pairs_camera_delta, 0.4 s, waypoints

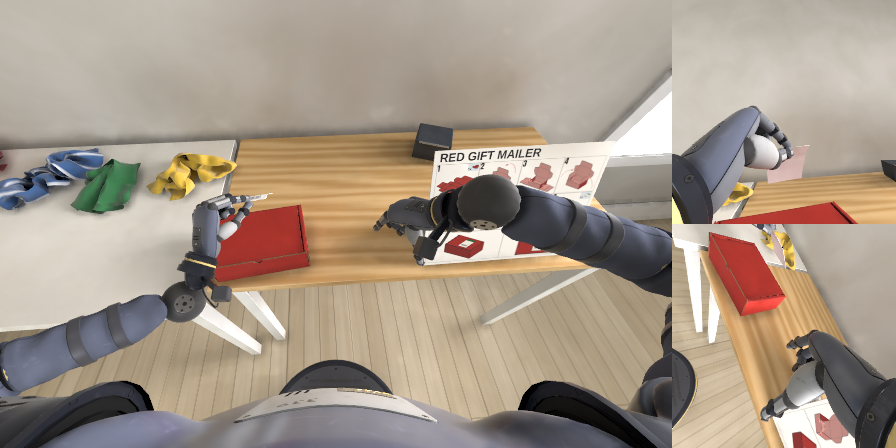R 130 40 538, 5 61 79, -67 -57 48, 72, tips 16 -12 123, 15 106 124, 7 43 74, -10 40 66, -21 39 60. L -195 -46 548, 51 -50 70, 26 86 43, 0, tips 16 -42 124, 17 -53 125, 7 -45 65, -10 -42 57, -22 -42 52. Base. Head 0 55. Camera 1430, 0 -57 -82

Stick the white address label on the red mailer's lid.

R: position x=-118 y=-65 z=+52 rotation rx=-2.3 ry=-12.0 rz=-22.9 grip=-1 thumb thumb_x=+0 thumb_y=+0 thumb_z=+0 index index_x=+0 index_y=-1 index_z=+1 middle middle_x=-1 middle_y=+1 middle_z=+0 ring ring_x=+0 ring_y=+0 ring_z=+0 little little_x=+0 little_y=+0 little_z=+0 | L: position x=-9 y=+41 z=+22 rotation rx=+6.8 ry=-2.9 rz=-2.2 thumb thumb_x=+2 thumb_y=-5 thumb_z=-2 index index_x=+0 index_y=+5 index_z=-1 middle middle_x=+0 middle_y=+0 middle_z=+0 ring ring_x=+0 ring_y=+0 ring_z=-1 little little_x=+1 little_y=+0 little_z=+0 | base forward=+0 left=+0 turn_left=+0.0 | head pan=-0.1 tilt=+0.0
